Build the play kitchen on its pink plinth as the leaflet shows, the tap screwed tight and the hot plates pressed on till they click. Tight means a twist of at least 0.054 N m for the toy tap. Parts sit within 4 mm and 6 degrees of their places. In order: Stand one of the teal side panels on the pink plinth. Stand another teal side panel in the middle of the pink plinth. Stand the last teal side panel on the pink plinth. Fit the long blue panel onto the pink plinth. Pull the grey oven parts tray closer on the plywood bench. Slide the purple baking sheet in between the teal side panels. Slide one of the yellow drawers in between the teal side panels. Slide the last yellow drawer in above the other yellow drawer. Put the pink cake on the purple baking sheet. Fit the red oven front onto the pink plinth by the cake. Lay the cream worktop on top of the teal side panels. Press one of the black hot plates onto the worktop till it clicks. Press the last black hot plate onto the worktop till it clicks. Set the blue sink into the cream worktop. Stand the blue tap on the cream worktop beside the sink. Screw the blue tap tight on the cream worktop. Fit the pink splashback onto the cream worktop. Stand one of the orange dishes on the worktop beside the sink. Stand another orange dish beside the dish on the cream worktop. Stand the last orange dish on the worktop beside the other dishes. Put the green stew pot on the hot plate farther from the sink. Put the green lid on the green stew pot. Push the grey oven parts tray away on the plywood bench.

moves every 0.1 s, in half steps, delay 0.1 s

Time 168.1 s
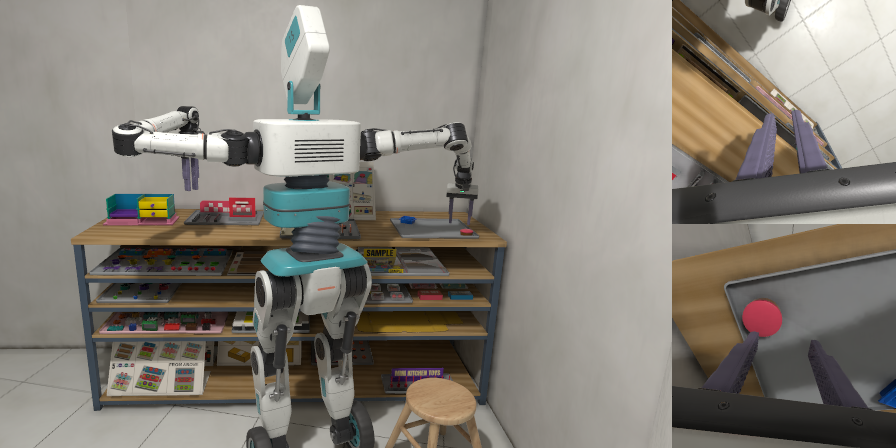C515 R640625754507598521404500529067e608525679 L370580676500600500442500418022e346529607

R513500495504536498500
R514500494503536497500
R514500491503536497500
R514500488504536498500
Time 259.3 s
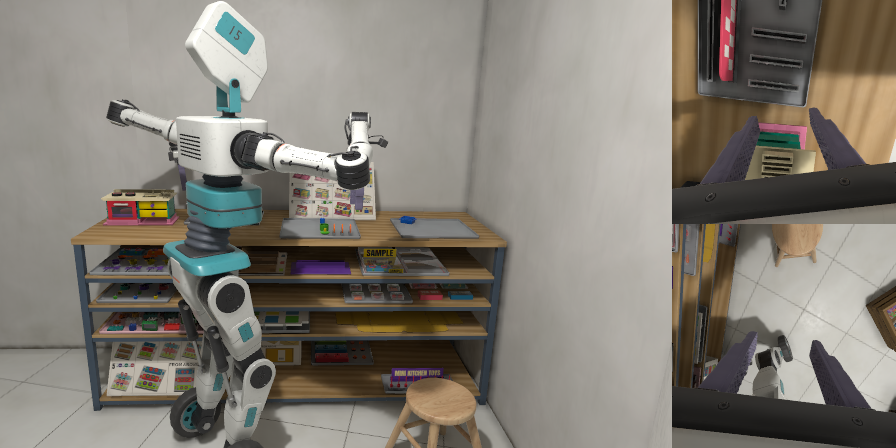C515 R520580624500600500517500401070e514540554 L332597772511599504533500405066e299513702

B500500499
B500500493
B500500483
B500500470
L501500501 B500500459
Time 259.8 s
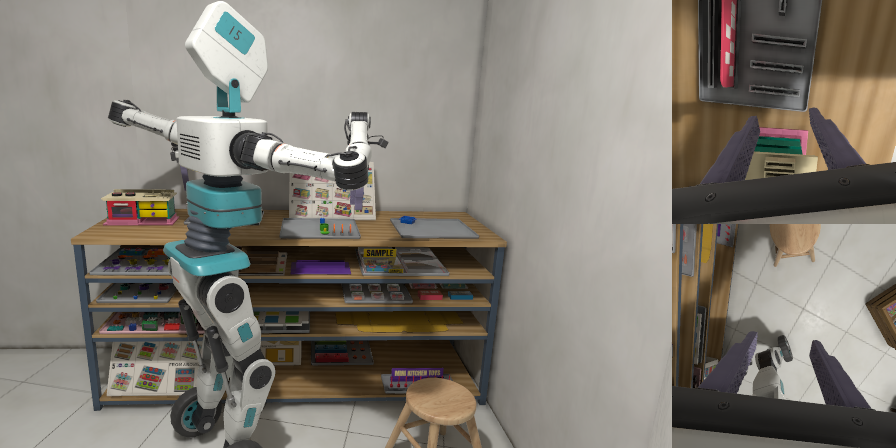C515 R520580621500600500515500401070e512540551 L336597774511599503530500405066e301513704

R500500497 L504500501 B500500449
L503500500500502500500 B500500440
B500500433
L500500500 B500500428
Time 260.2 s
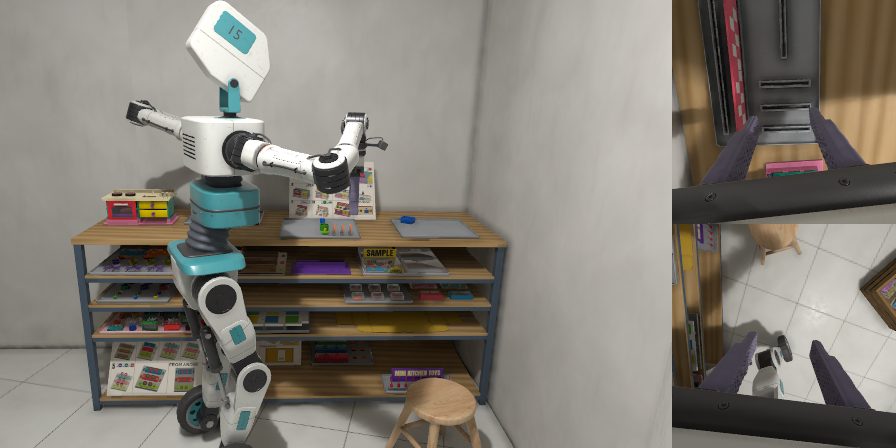C515 R516580603500600500499500400070e498540535 L359598782512599501515500401066e313513719

B500500426
B500500425
L500500500 B500500426
B500500430
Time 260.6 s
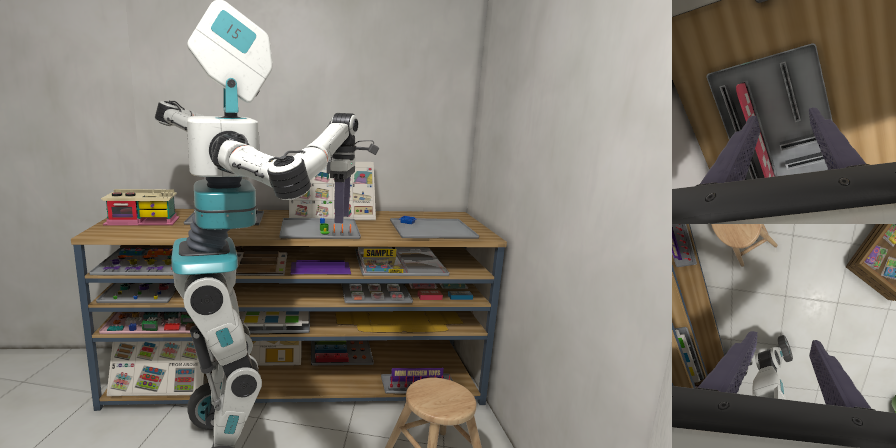C515 R506580577500600500477500403070e473540515 L394598788512599499492500400066e334514737

B500500436
B500500443
B500500452
L499500501 B500500463
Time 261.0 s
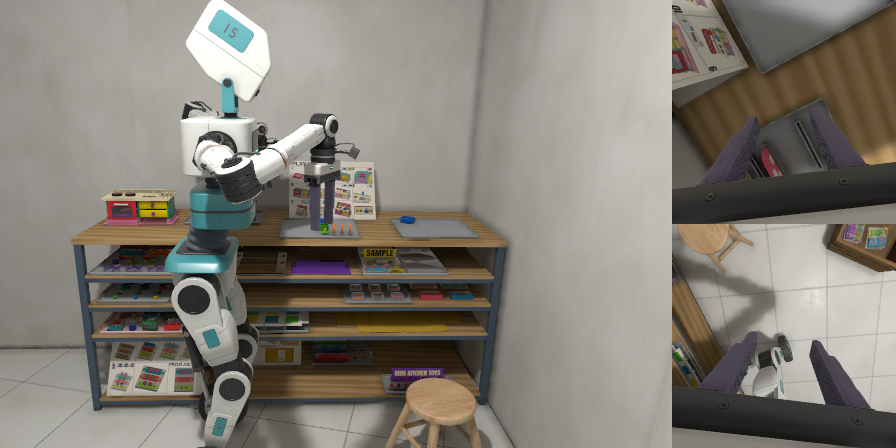C515 R493580557500600500458500409070e448540503 L425598786511599496472500404066e357513748

B500500474
R501500501 L497500500 B500500486
L497500500 B503500496
B510500501
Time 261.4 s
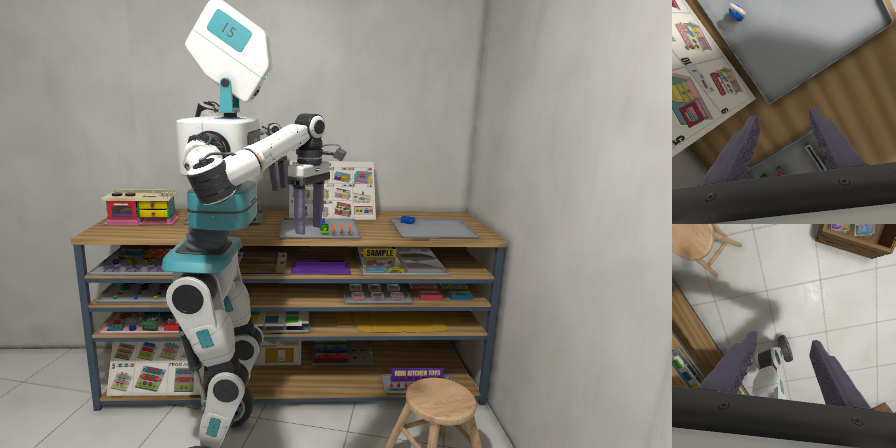C515 R486580549500600500450500413070e437540499 L438597783511599496464500407066e367513751

B521500501
B533500500
B543500500
B551500500
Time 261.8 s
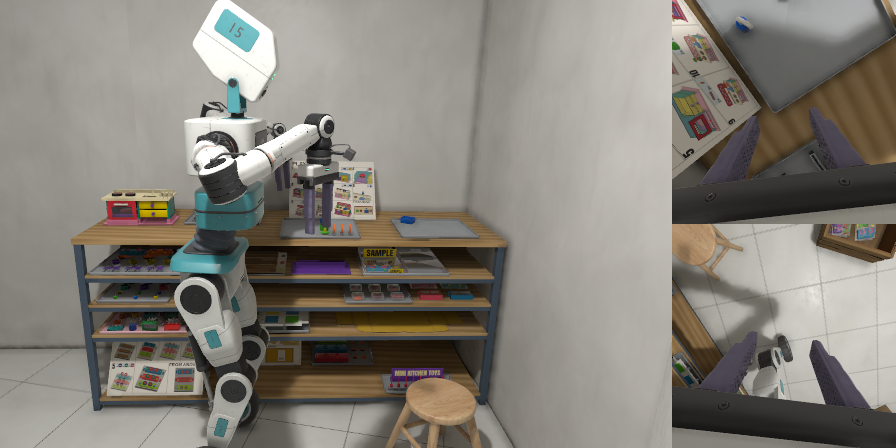C515 R495580549500600500450500413070e446540499 L445597783511599496464500407066e375513750

B557500499
B561500499
B564500500
L500500500500498500500 B564500500
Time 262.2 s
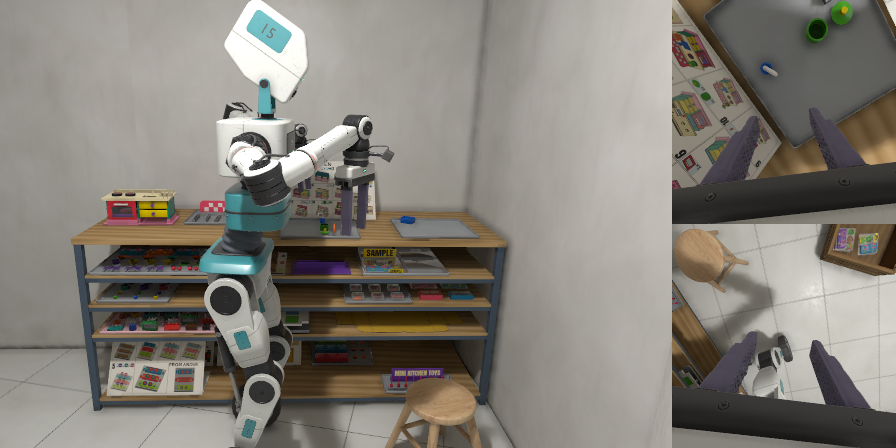C515 R520580549500600500450500413070e470540499 L471597783511599496464500407066e400514750

B563500500
B559500500
B554500500
B547500500
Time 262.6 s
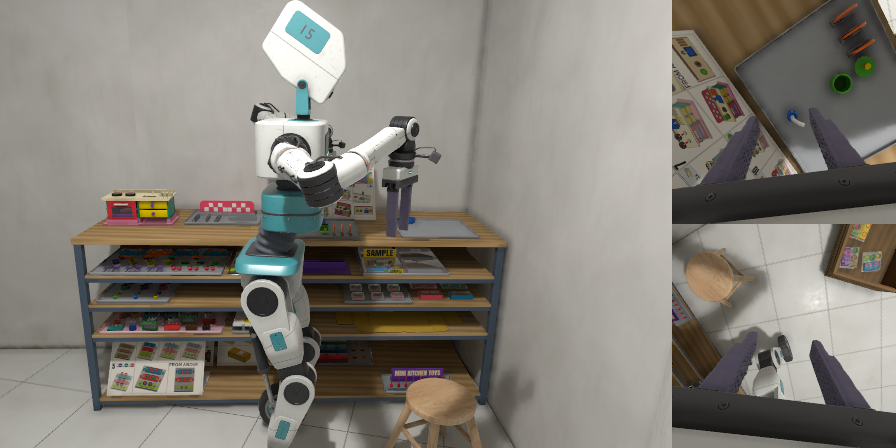C515 R548580548500600500450500413070e499540498 L499597782511599496465500406066e428513749

B538500500
B528500500
B518500500
B507500499
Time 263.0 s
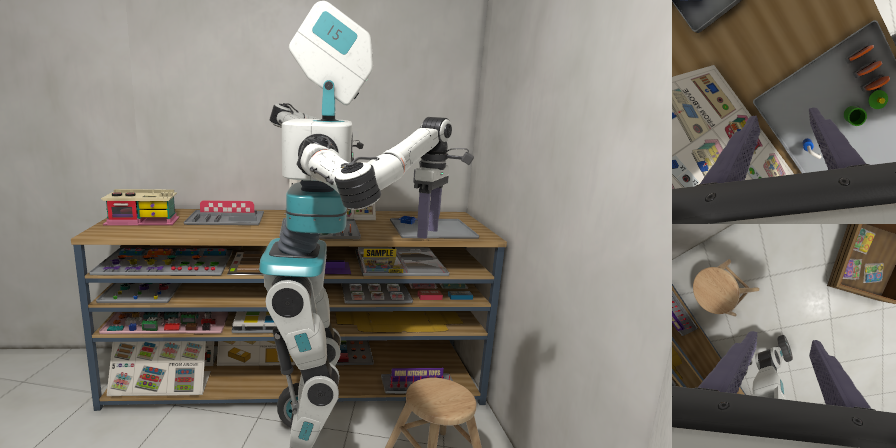C515 R566580548500600500450500413070e516540498 L517598782511599496465500406066e445513749

B500500491
B499500479
B500500475
B501500483
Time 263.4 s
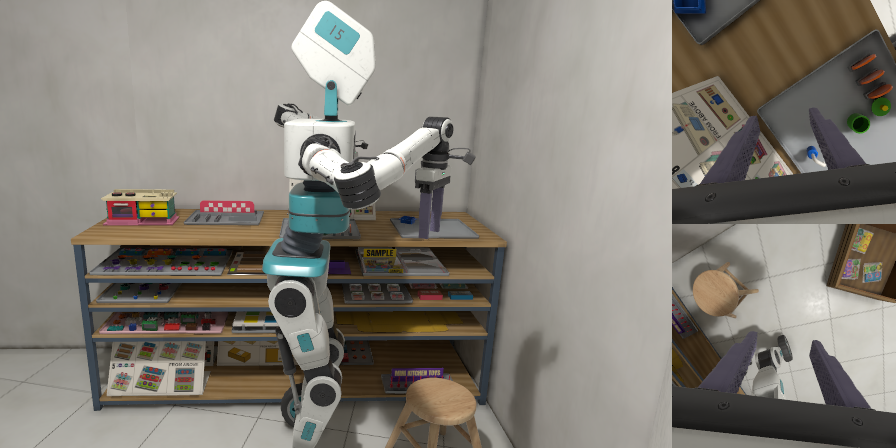C515 R564580545500600500447500415070e514540497 L522597781511599495462500408066e450513750

hold
hold
hold
hold
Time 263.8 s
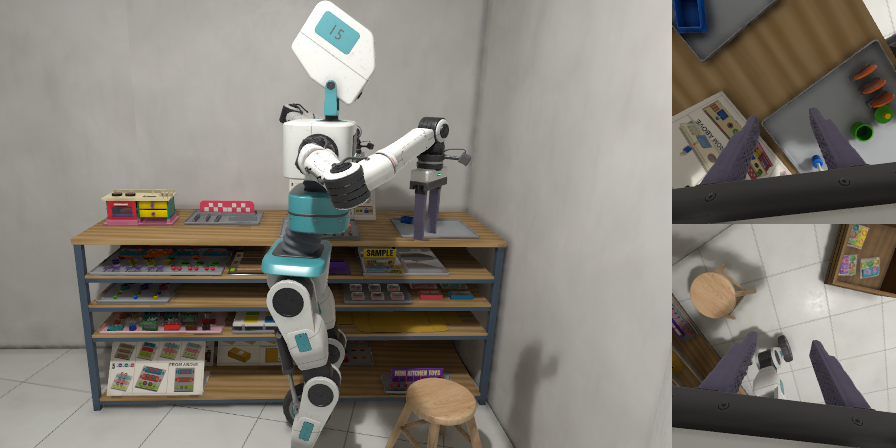C515 R562580543500600500445500417070e510540496 L527597779511599495459500409066e454513751

hold
L510504501
L524510503501502501500
L546520507
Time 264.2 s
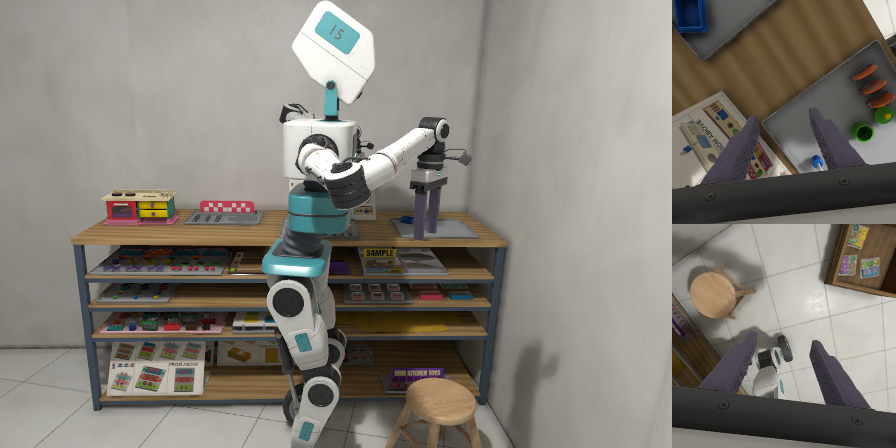C515 R562580543500600500445500416070e510540496 L528598779511599495459500409066e455514751

L565528509502504504500
L580534511502506504500
L587538512504506504500
L590540512504506504500
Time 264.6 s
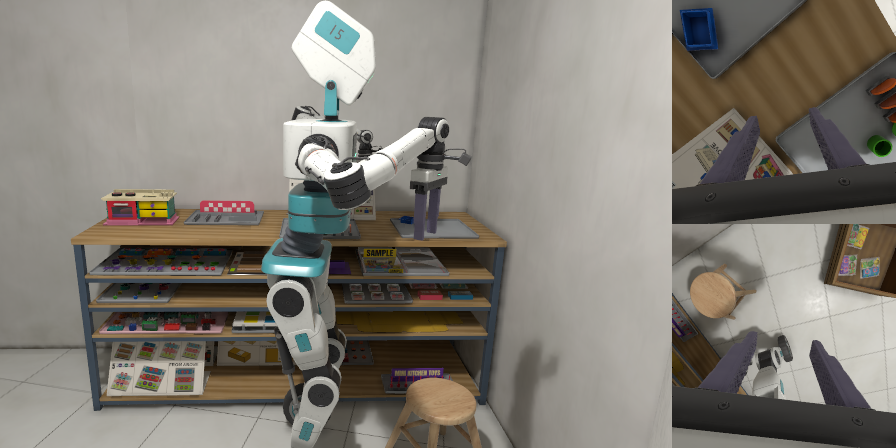C515 R562580543500600500445500416070e510540496 L541604782508600495456499410066e468516760

L591540514504506504500e590542529
L591538514503504503500e591548522
L591538514503504503500
L591538514504506504500
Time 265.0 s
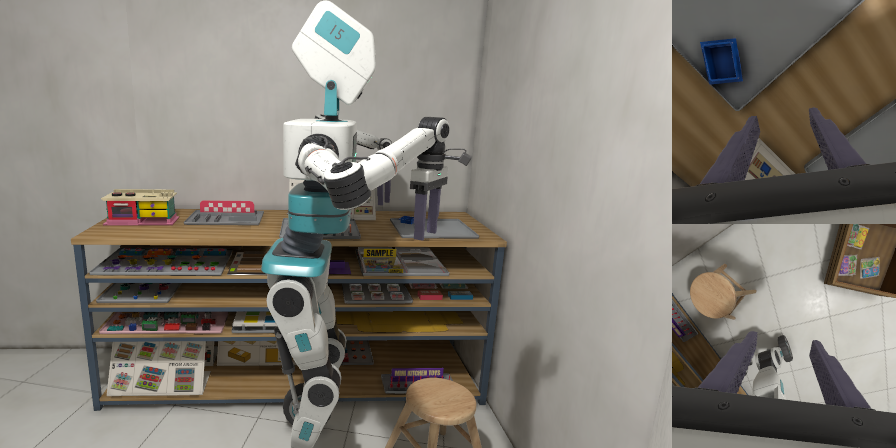C515 R562580543500600500445500417070e510540496 L561612785504600497453499412066e489525767

L591538514504506504500
L583536514506506503500
L570530513504504501500
L551520509504504501500
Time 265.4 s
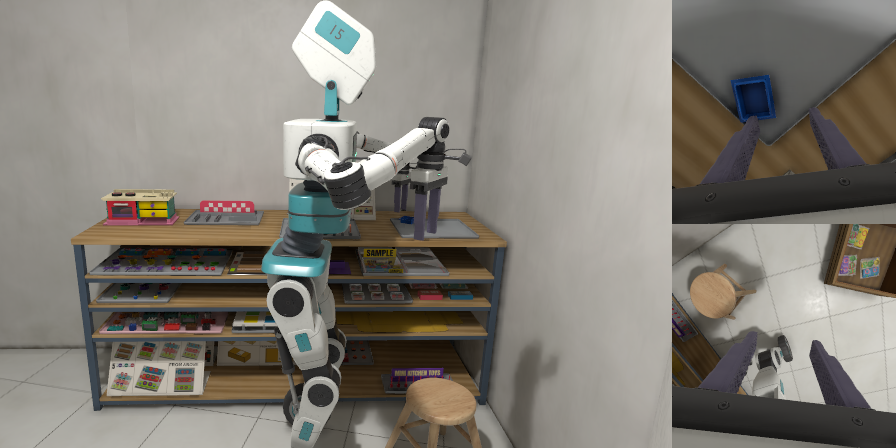C515 R562580543500600500445500416070e510540496 L581621788500600499449499414066e511536767

L531512505
L516504504
hold
hold
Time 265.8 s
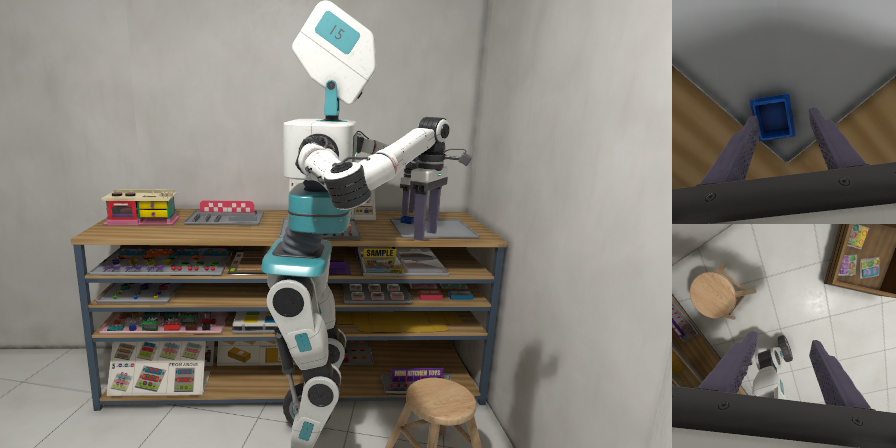C515 R562580543500600500445500417070e510540496 L589624790499600500447500415066e520541765

hold
hold
hold
L497502500
hold
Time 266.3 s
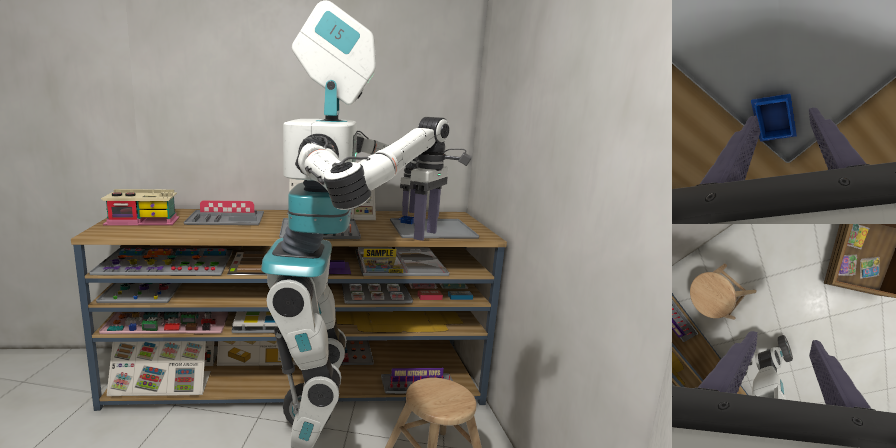C515 R562580543500600500445500417070e510540496 L589624790500600501447500415066e520540765

hold
hold
L500504506
L502510513
L503520517500498500500
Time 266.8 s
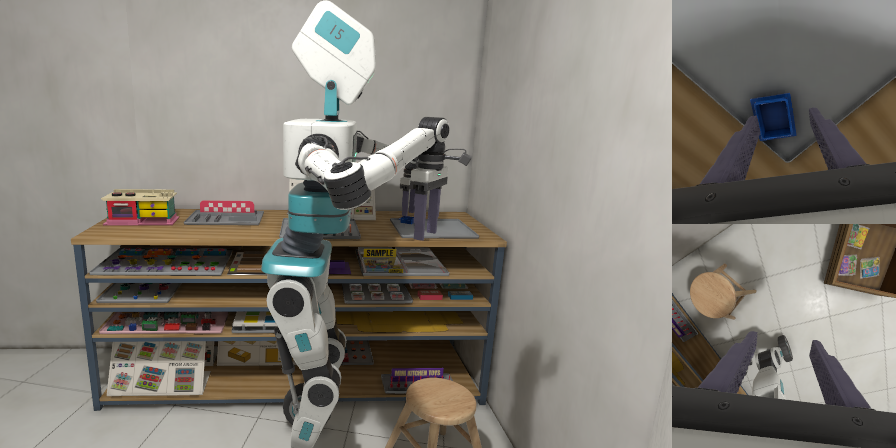C515 R562580543500600500445500417070e510540496 L588625790500600501447500415066e520541765

L504526520
L502524515
L500516506
L500508500
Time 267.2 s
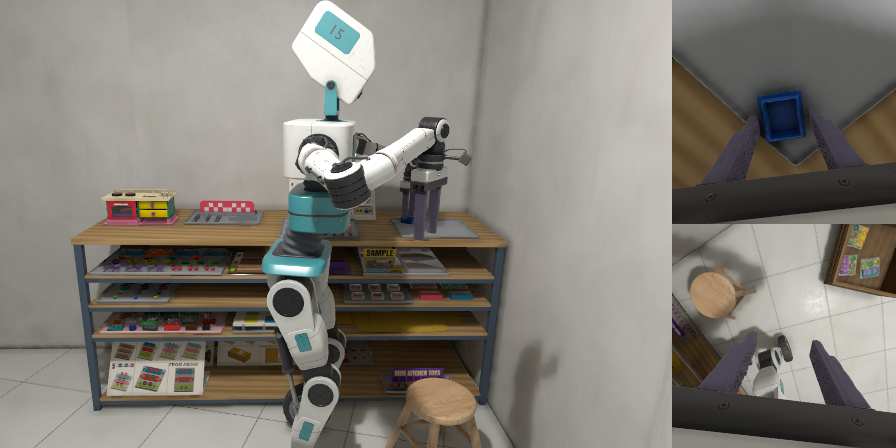C515 R562580543500600500445500416070e510540496 L589630794499600500448500414066e523543764

hold
hold
L500500500499500499460
L499500501499500499460
